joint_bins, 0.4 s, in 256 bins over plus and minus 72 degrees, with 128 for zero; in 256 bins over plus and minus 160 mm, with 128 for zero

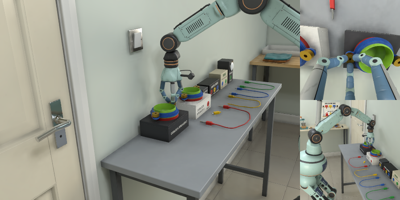R joints -33 40 75 -5 58 -50, 488 326 118, 0 1 -100, 7 100 1, 15, tips 0 -15 144, 15 8 145, -13 8 145. Torso joints 250. Base. Camera -485 1140 566, 77 -55 -33, -60 -80 -5

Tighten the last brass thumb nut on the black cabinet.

128 128 128 128 128 131 22 128 131 126 124 126 124 132 126 124 128 128 128 128
